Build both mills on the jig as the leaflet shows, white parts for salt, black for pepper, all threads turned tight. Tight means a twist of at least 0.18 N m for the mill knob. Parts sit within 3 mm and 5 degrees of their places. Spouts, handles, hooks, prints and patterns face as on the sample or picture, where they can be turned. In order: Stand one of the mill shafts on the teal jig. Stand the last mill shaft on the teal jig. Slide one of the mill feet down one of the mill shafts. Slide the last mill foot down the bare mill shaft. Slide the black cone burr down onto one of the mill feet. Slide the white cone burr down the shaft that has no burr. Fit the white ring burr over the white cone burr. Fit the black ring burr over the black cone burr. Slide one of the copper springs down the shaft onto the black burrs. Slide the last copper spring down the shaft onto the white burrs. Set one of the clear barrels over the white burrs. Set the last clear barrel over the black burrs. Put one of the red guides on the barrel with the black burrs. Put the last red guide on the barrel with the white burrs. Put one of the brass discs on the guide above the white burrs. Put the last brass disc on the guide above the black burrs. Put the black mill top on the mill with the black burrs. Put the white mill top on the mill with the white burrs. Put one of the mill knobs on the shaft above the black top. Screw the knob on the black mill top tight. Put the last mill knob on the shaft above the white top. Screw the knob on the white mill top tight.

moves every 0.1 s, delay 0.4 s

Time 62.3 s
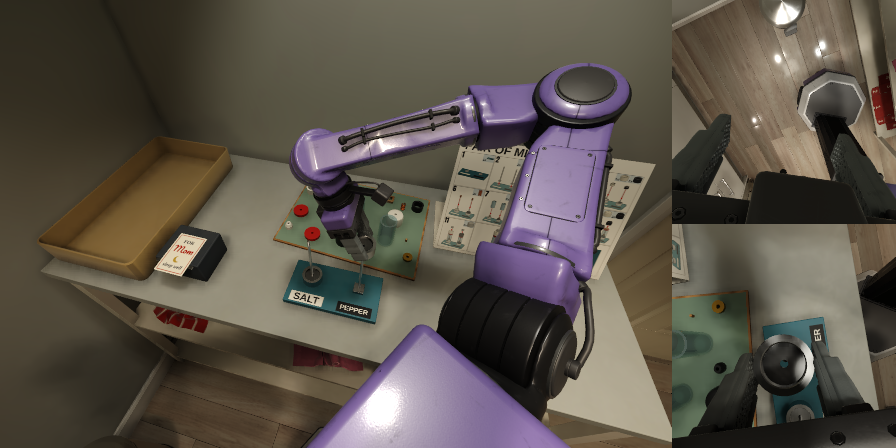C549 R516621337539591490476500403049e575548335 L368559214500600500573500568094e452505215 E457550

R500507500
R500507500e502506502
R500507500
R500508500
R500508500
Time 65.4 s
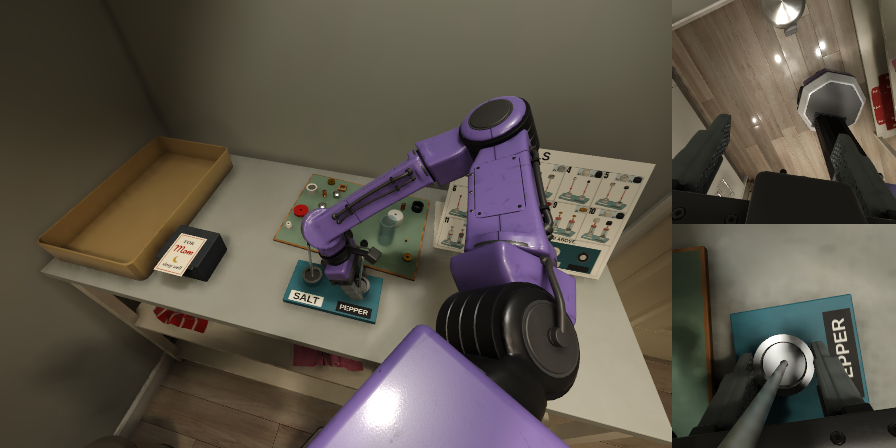C549 R516663337539591490476500403049e562562345 L368559214500600500573500568094e452505215 E457550

hold
hold
hold
R500494500
R500484500
R500469500
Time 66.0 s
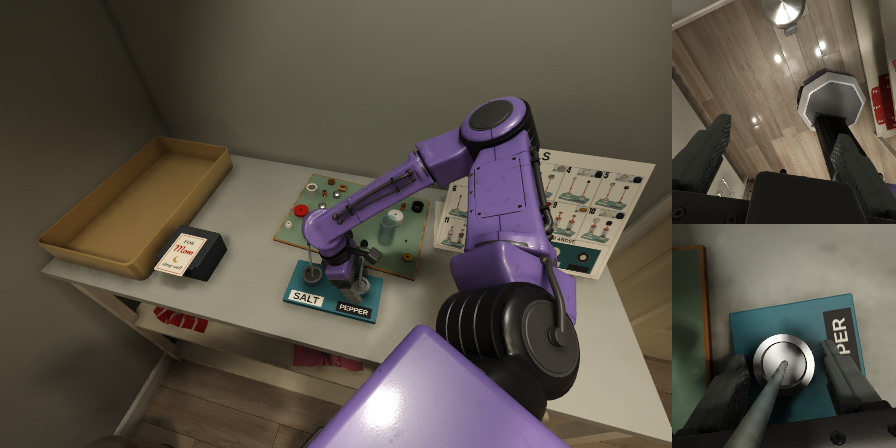C549 R516663337539592490476500403064e562562345 L368559214500600500573500568094e452505215 E457550

R500453500e520486490
R500440500e525483487
R501432499e525482485
R501427499e523480484
R500426499e519477484
R501429501e514477485
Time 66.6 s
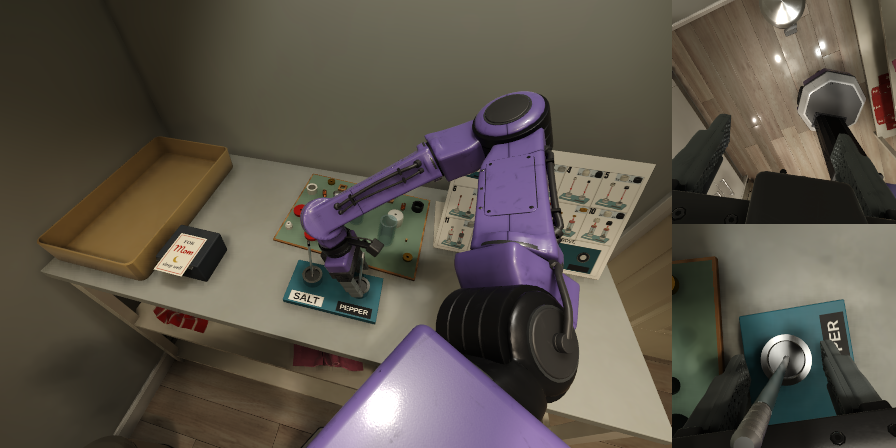C549 R516653338539592490476500403064e565560343 L368559214500600500573500568094e452505215 E457550

R501437504e510476486
R503452513500500498500e507482490
R506469526e502489494
R508486540499500497473e499498500
R510500551e496504504
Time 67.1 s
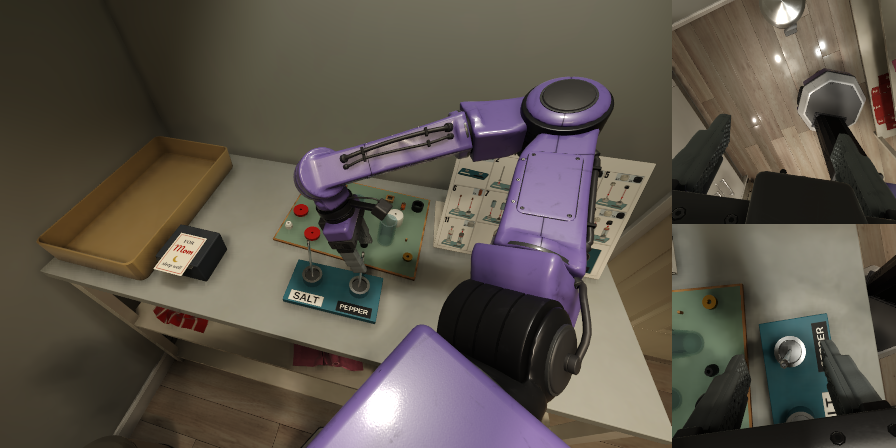C549 R516626338538592490476500403064e574552337 L368559214500600500573500568094e452505215 E457550

R510513554499500497500e493509508
R510524550
R509536544500499497500
R508549538
R507559534500499497500
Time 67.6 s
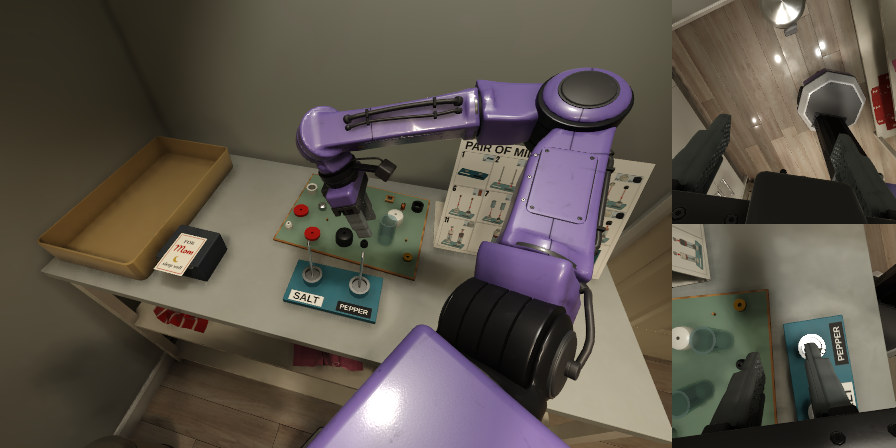C549 R519618352540591489476499403037e575550336 L368559214500600500573500568094e452505215 E457550

R506566531e476522516
R505567527500500498500e476523515
R505563522e477522513
R504554516501499499500e479521511
R502543510
